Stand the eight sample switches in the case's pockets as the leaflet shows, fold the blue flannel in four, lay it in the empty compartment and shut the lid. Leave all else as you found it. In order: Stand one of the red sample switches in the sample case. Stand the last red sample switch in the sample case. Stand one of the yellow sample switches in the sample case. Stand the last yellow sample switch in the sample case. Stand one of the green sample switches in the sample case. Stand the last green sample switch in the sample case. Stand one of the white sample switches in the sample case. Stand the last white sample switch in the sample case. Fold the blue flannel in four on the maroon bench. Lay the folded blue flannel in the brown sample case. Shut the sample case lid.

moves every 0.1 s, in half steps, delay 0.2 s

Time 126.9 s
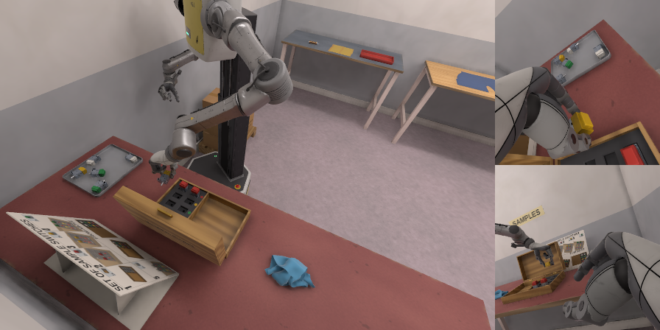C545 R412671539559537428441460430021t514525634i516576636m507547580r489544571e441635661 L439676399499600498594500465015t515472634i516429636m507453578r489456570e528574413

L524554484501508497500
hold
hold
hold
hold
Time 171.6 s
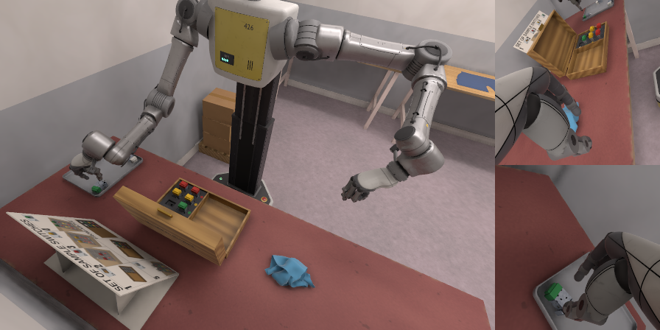C545 R356691402503599514401501515021t514525635i516576635m507547580r489544571e416637472 L604646364499600500599501510021t514475634i517424636m507453580r489456571e651557438

R499500505
hold
hold
hold
R498502501
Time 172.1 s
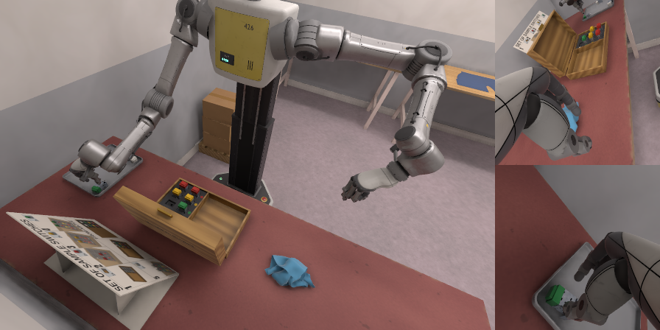C545 R355694403503599514402500522021t514525635i516576635m507547580r489544571e416636471 L604646364499600500599501510021t514475634i517424636m507453580r489456571e651557438

R498502501
hold
hold
hold
hold
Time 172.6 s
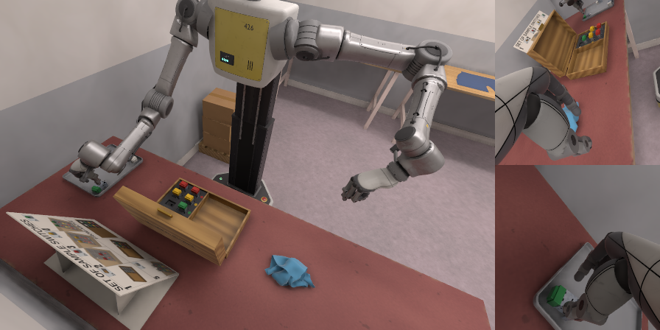C545 R355694403503599514402500522021t514525635i516576635m507547580r489544571e416636470 L604646364499600500599501510021t514475634i517424636m507453580r489456571e651557438

R499518503
R498534501
R501536502
R501528502
R499516503
hold
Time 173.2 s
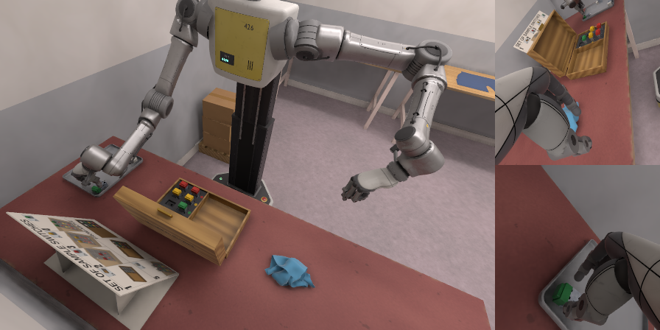C545 R355700403503599514402500522021t514525635i516576635m507547580r489544571e417635469 L604646363499600500599501510021t514475634i517424636m507453580r489456571e651557438

hold
Rt500503500i500498500
Rt501507500i500495500
Ri500495500
Rt501506500i500494500
Rt500502499i500498499
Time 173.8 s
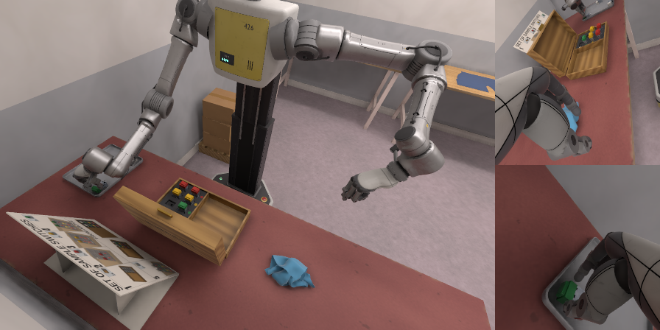C545 R355702403503599514402500522015t515529635i516573636m507547580r489544571e417635469 L604646364499600500599501510021t514475634i517424636m507453580r489456571e651557438

Rm499500499r500500499
hold
R494500506m500499498
R488500507r500500499
R484500509
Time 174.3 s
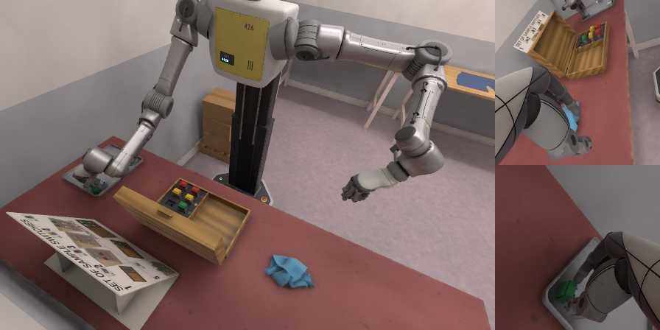C545 R355702403503599514402500522011t515531634i516570635m506548579r489544570e417635469 L604646364499600500599501510021t514475634i517424636m507453580r489456571e651557438

R484498509
R488498507t500501500
Rt500499500r500500501
Ri500501500
Rt500499500i500502500
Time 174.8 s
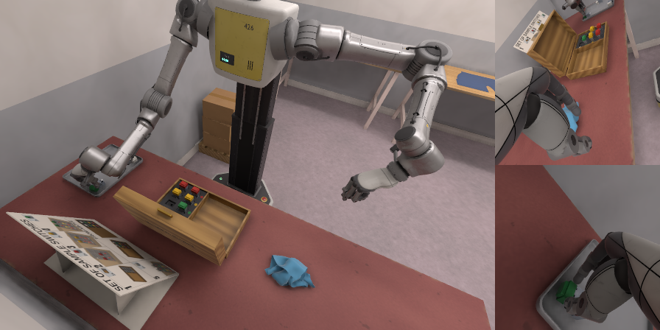C545 R351702404503599514402500522011t515531634i516570635m507547578r489544570e415635469 L604646364499600500599501510021t514475634i517424636m507453580r489456571e651557438

Rt500499500
Rt500497500i500503500
Ri500502500m500500501
Rt500497500i500502500
Ri500502500m500500501
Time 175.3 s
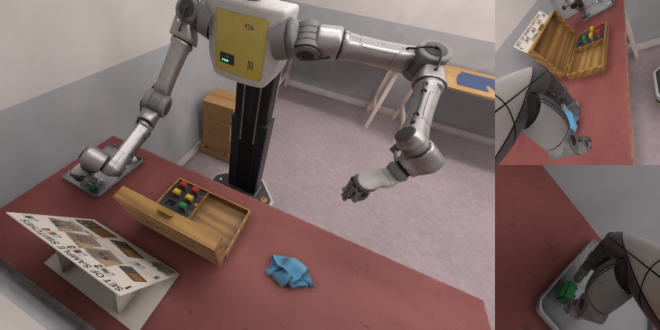C545 R351702404503599514402500522016t515527634i517574635m507547579r489544570e415635469 L604646364499600500599501510021t514475634i517424636m507453580r489456571e651557438

Rt500498500m500500501r500500501
Ri500502501
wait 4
R500498504
hold
hold
hold
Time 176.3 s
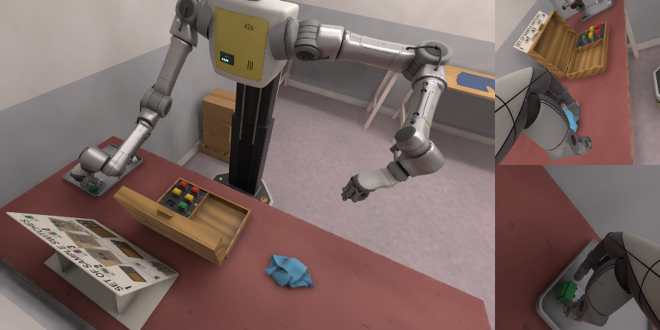C545 R351701404503599514402500522020t514525634i517577636m507547580r489544571e415635469 L604646364499600500599501510021t514475634i517424636m507453580r489456571e651557438

R499516503t500498500i500502500
R498530501502502499500t500501500i499498500
R500524500t501505501i500494500
R499508503t501507501i500494500
R500500504t501505500i500494500
Rt500501499
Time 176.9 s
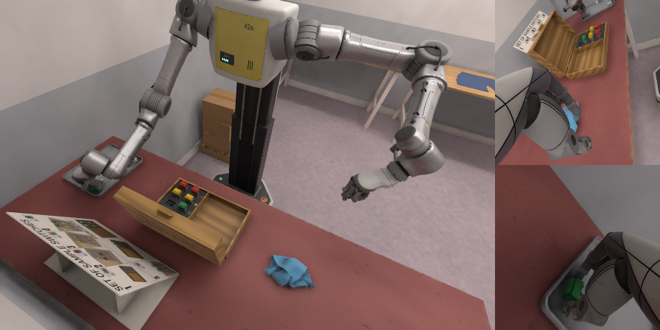C545 R351706404503599515403500523016t515528635i516574636m507547580r489544571e416633466 L604646363499600500599501510021t514475634i517424636m507453580r489456571e651557438

Rt500502499i500497499r500500499
R499496503m500500499
R498474501
R498450501r500500499
R499438503
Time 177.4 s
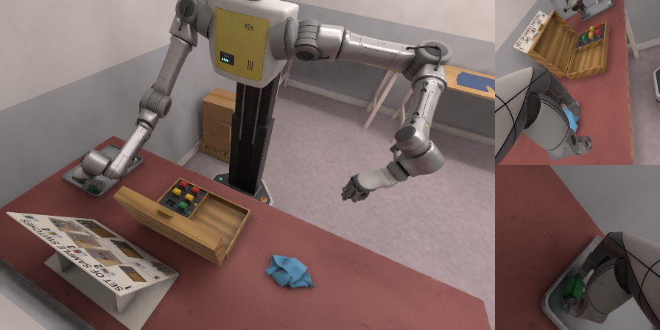C545 R351705404503599514403500523014t515529634i516572636m507547579r489544571e416634467 L604646364499600500599501510021t514475634i517424636m507453580r489456571e651557438

R502436503500496500500
R512436500499482498500
R521434497499466498500
R534420494500452500500e492522551
R543406494500440500500
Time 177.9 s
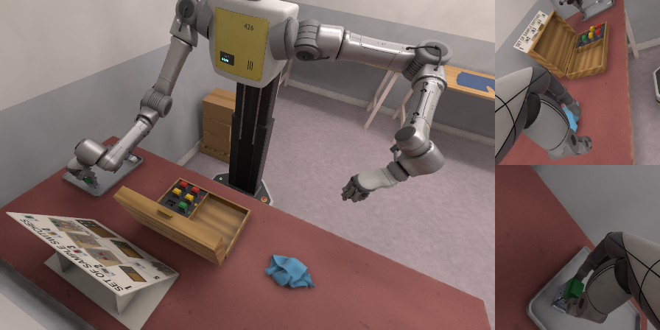C545 R353690404502599514401500514014t515529634i516572636m507547579r489544570e415638475 L604646364499600500599501510021t514475634i517424636m507453580r489456571e651557438

R552402493502432499500
R555404491501430497500
R559412491499432498500
R562418492499432498500e475500533
R567430491499430498500e472496528
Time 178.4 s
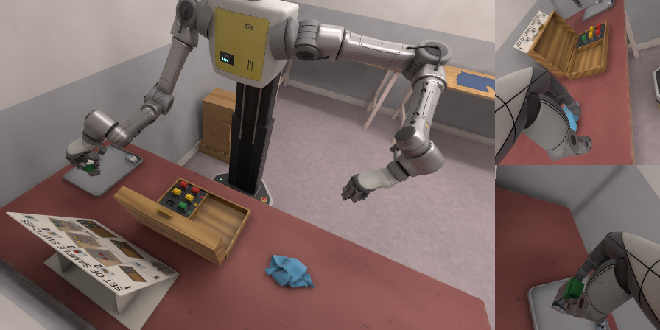C545 R365666401494599513408500460014t515529634i516572636m507547579r489544570e412642488 L604646364499600500599501510021t514475634i517424636m507453580r489456571e651557438

R568438490500430496500e472494523
R574452492500430496500e477492520
R577464490499430494500
R580482490499432494500
R582494489499432494500
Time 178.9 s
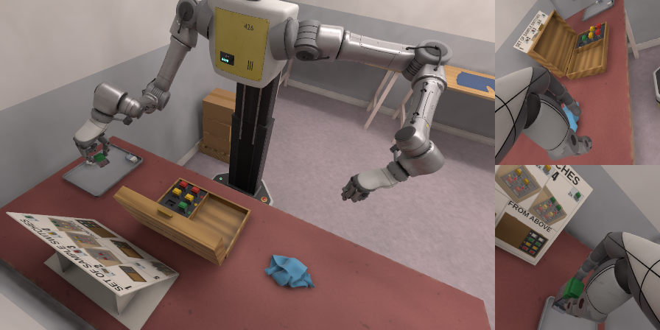C545 R383650399489599507449500414014t515529634i516572636m507547579r489544570e405641495 L604646364499600500599501510021t514475634i517424636m507453580r489456571e651557438

R583508487499430494500
R584520486498430492500
R584532486499430491500
R583540484499432491500
R582546482499432491500
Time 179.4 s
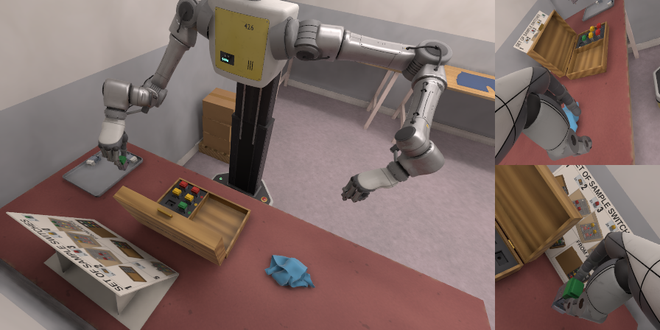C545 R405652395490600500508501400014t515529634i516572636m507547579r489544570e401639498 L604646364499600500599501510021t514475634i517424636m507453580r489456571e651557438

R579552482501432490500
R577558481502430492500
R574560480502430492500
R572562481503432494500e503482441
R568562481503436494500e512484433
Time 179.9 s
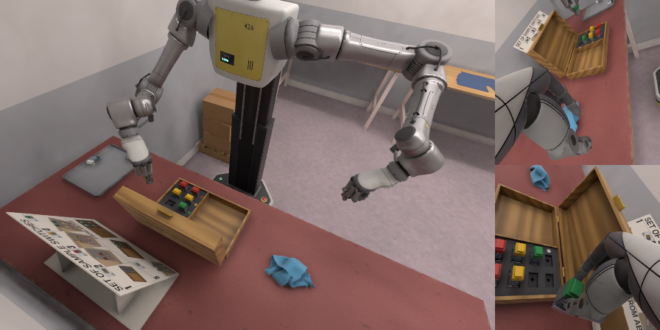C545 R426665390496600498564501423014t515529634i516572636m507547579r489544570e398635491 L604646364499600500599501510021t514475634i517424636m507453580r489456571e651557438

R549574485503452494500e520492447
R528578493502472496500e524502465
R510554501499488498500
R502520503
R498500504500500500500
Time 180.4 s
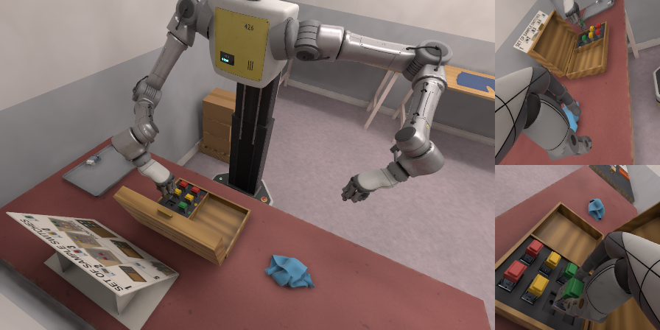C545 R439684387500600501590500457014t515529634i516572636m507547579r489544570e403634480 L604646363499600500599501510021t514475634i517424636m507453580r489456571e651557438

hold
R500498500500500500500
R500502500
R502510499
R504520500
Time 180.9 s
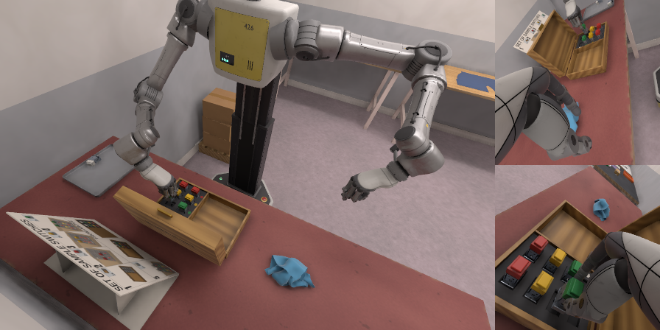C545 R439685386500600501590500457014t515529634i516572636m507547579r489544570e403634480 L604646364499600500599501510021t514475634i517424636m507453580r489456571e651557438

R504522500
R503520501
R497518499
R497518499
R497510499
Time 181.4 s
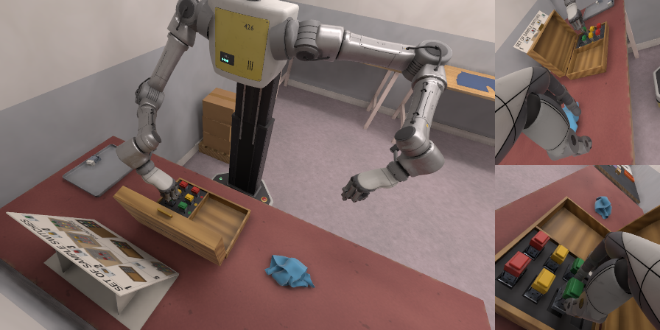C545 R440690386500600501591500457014t515529634i516572636m507547579r489544570e405635479 L604646364499600500599501510021t514475634i517424636m507453580r489456571e651557438

hold
hold
hold
R499486503
R499474503
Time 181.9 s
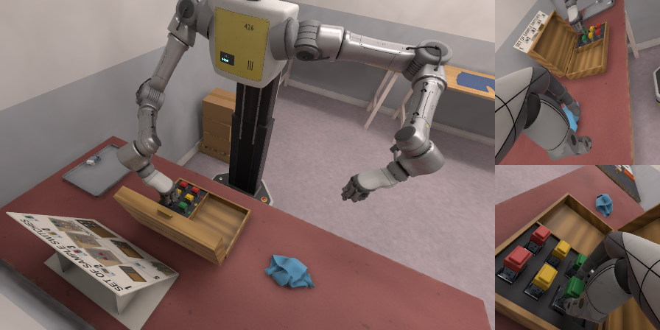C545 R439692385500600501590500457014t515529634i516572635m507547579r489544570e405635479 L604646364499600500599501510021t514475634i517424636m507453580r489456571e651557438

R499478503
R499490503
hold
hold
R499504505
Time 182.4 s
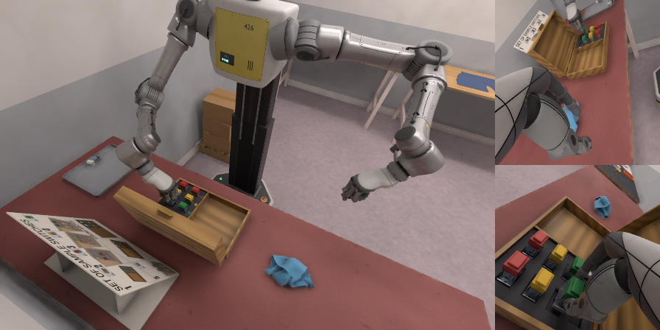C545 R439689385500600500590500457014t515529634i516572635m507547579r489544570e404635479 L604646364499600500599501510021t514475634i517424636m507453580r489456571e651557438

R500510507
R500514507499502498500
R499516503
R498516501
R497514499
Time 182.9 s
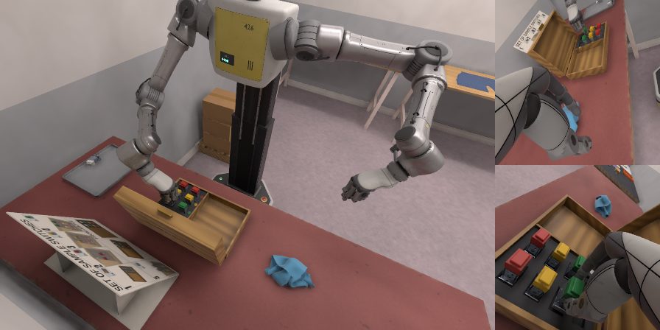C545 R439692386501600500590499457014t515529634i516572635m507547579r489544570e405635480 L604646364499600500599501510021t514475634i517424636m507453580r489456571e651557438

hold
hold
R499498503
hold
R499500503
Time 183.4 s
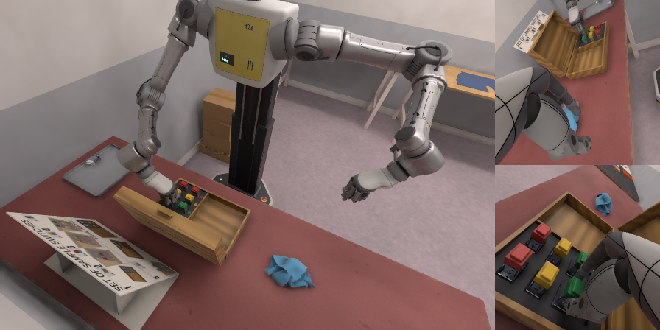C545 R439694385501600500590499457014t515529634i516572635m507547579r489544570e405636479 L604646364499600500599501510021t514475634i517424636m507453580r489456571e651557438

R502502503
R502504503t500502500i500499500m500500499
R500502504t500501500m500500499
Rt500499500i500501500m500500501
Rm500500501
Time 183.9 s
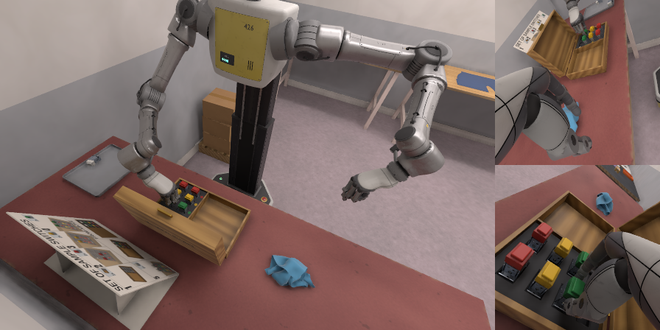C545 R439695386501600500590499457014t515528635i516572636m507547578r489544570e406636480 L604646364499600500599501510021t514475634i517424636m507453580r489456571e651557438

Rt500499500i500501500
Rt500499500i500502500
Rt500497500i500504500
hold
Rr500500501
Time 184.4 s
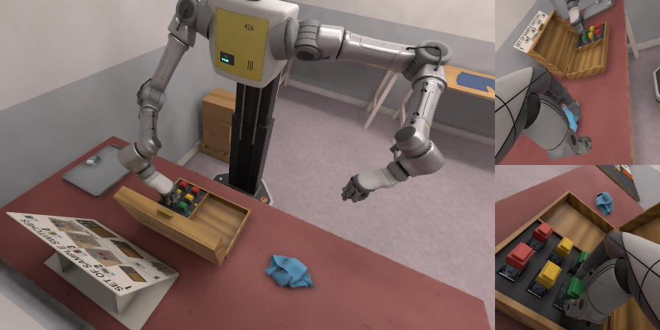C545 R439695386501600500590499457018t515526635i516574636m507547579r489544570e406636480 L604646364499600500599501510021t514475634i517424636m507453580r489456571e651557438

hold
Rm499500501r500500501
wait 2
R499496503
R499488503t500501500
R499442503499498503500
R496396505499502503500
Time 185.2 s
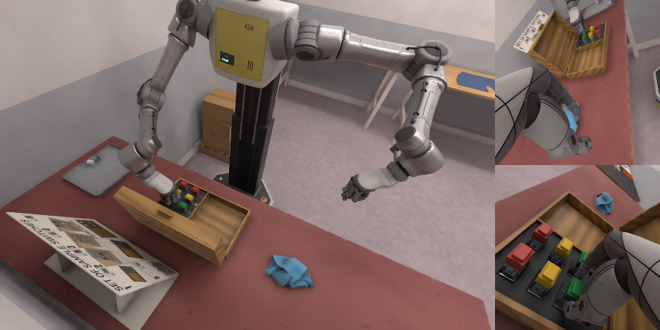C545 R439694386501600500590499457020t514525634i517576636m506547580r489544571e406636480 L604646364499600500599501510021t514475634i517424636m507453580r489456571e651557438

R476388519497520502500
R454410536495540503500
R433430548493556504500e484520583
R423440554494564506500e497524587
R415446556494566506500
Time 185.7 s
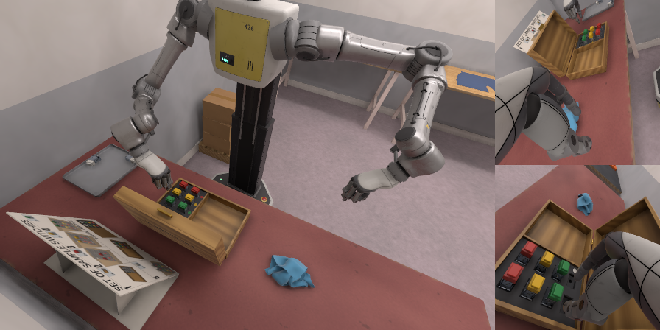C545 R431671391497600497577500436020t514526634i517577636m506547580r489544571e398635491 L604646364499600500599501510021t514475634i517424636m507453580r489456571e651557438

R412450556495566507500
R409454558496566509500
R405458560496566509500
R402464562499568510500e518516547
R399472561501568509500e520514535
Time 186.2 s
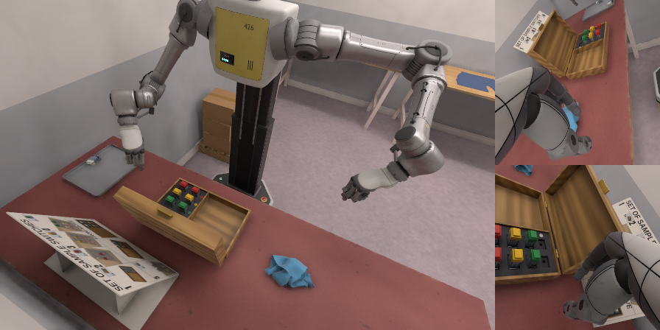C545 R408658405489599496529499404020t514526634i517577636m506547580r489544571e399640511 L604646364499600500599501510021t514475634i517424636m507453580r489456571e651557438

R397480562501568509500e518512527
R396490560502566508500e517510520
R396502560502566508500
R395512559504568507500
R396526556504568507500
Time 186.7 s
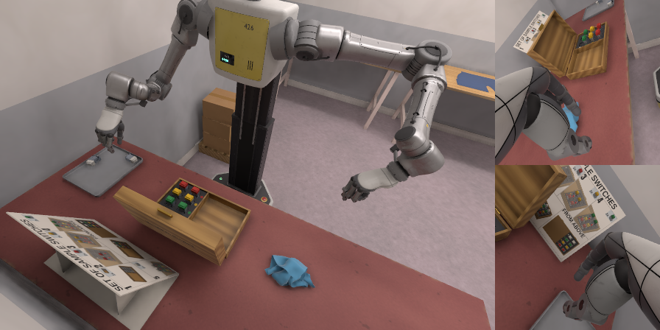C545 R381654419483599505470499405020t514526634i517577636m506547580r489544571e403643519 L604646364499600500599501510021t514475634i517424636m507453580r489456571e651557438

R398536552503568505500
R404548549503568505500
R407558547503568505500
R411568542502566503500
R415576538502566503500e508504463
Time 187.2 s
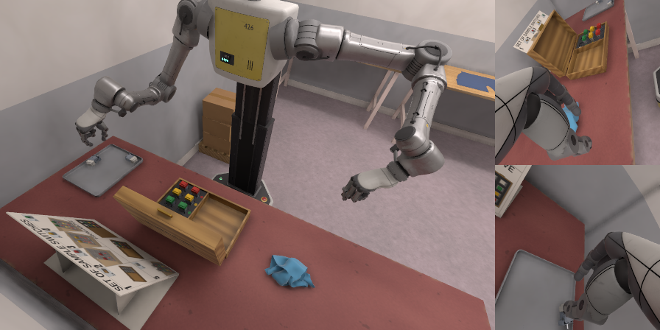C545 R355664432488598516421500439020t514526634i517577636m506547580r489544571e408646517 L604646364499600500599501510021t514475634i517424636m507453580r489456571e651557438

R421584535504568502500e502500452
R424590533504568502500e501496442
R430596527501568502500e497490432
R439592522499562503500
R462558515499540503500
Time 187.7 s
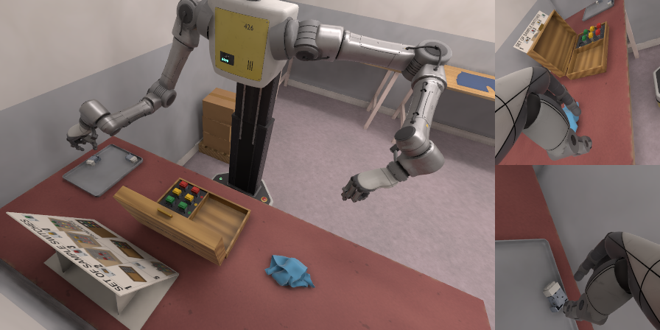C545 R336686440500598522400501494020t514526634i517577636m506547580r489544571e409645504 L604646364499600500599501510021t514475634i517424636m507453580r489456571e651557438

R486522508
R499502505
R501500506501500502500
hold
R498504501
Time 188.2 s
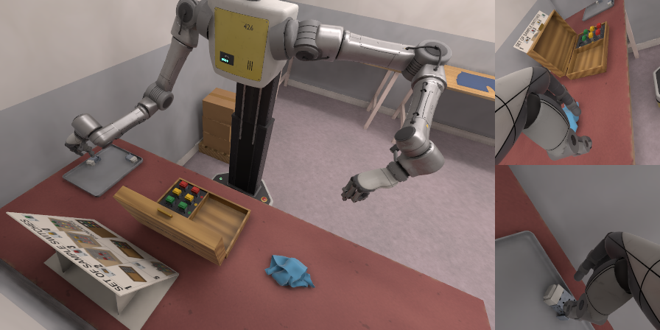C545 R331694442503598522401500512020t514526634i517577636m506547580r489544571e409644498 L604646364499600500599501510021t514475634i517424636m507453580r489456571e651557438

R499518498500504500500
R501534497501508502500
R501538497
R500528500500502500500
R499514503
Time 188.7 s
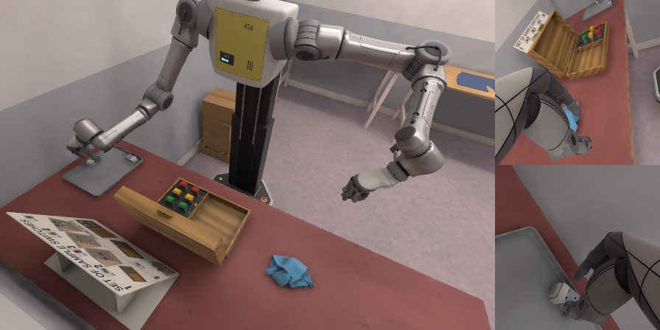C545 R331700441503597523401499516020t514526634i517577636m506547580r489544571e409643495 L604646364499600500599501510021t514475634i517424636m507453580r489456571e651557438

R499506503
hold
Rt501503500i500498500
Rt501506500i500494500
hold
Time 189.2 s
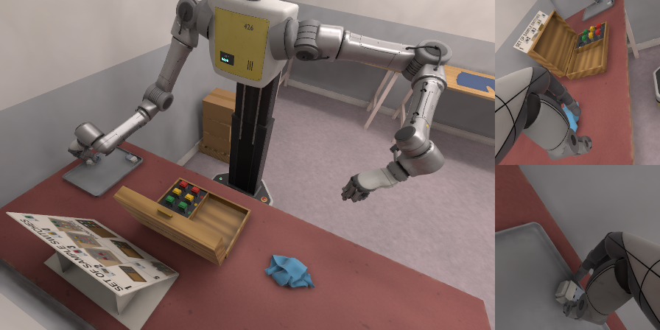C545 R331702441503597523401500516019t515526634i517576636m506547580r489544571e409643494 L604646364499600500599501510021t514475634i517424636m507453580r489456571e651557438

Rt501505500i500494500
Rt500501499i500498499
Rm500500499
R501500502r500500499
R506500499m500500498
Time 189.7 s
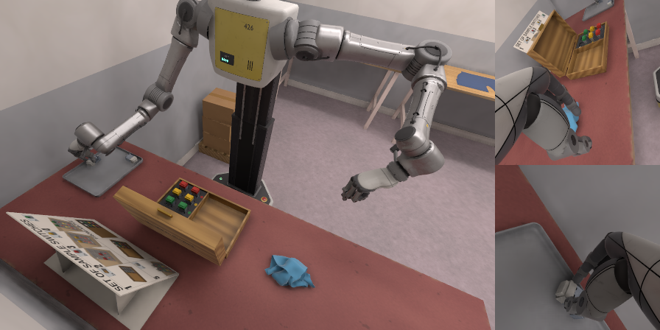C545 R331702441503597523401500516011t515531634i517571635m506547580r489544571e409643494 L604646364499600500599501510021t514475634i517424636m507453580r489456571e651557438

R512500497
R514498496
R513498495
R508500498t500499500i500501500
Rt499496501i499504501m500500501r500500501
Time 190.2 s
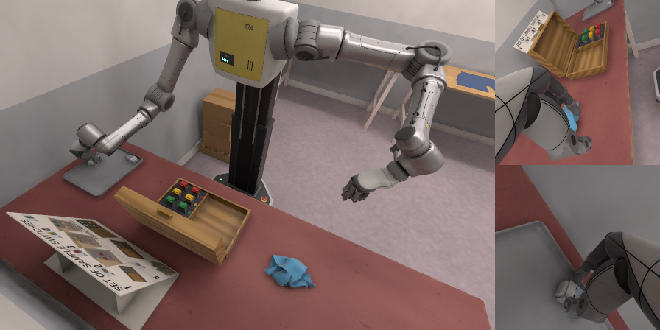C545 R334701439503597523401499516011t515531634i517570635m506547578r489544570e411644494 L604646364499600500599501510021t514475634i517424636m507453580r489456571e651557438

R499500503t499495501i499505501m500500502
Rt499495500r500500501
Ri500502500
Rt500499500
hold
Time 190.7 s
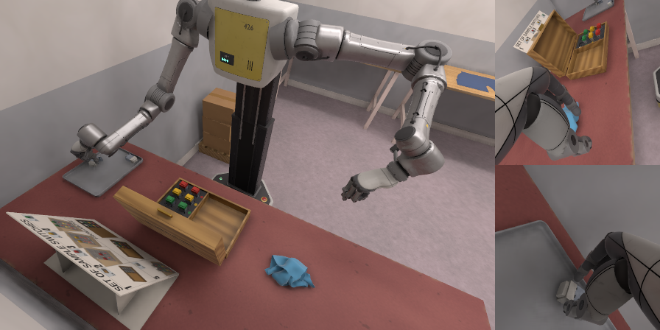C545 R334702439503597523401500516020t514525634i516575636m507547580r489544571e411644494 L604646364499600500599501510021t514475634i517424636m507453580r489456571e651557438

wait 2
R499516503500492500500t500498500i500503500
R500530504500486500500t501503500i500497500
R500524504497488499500t501506500i500494500
hold
Rt501505500i500493500
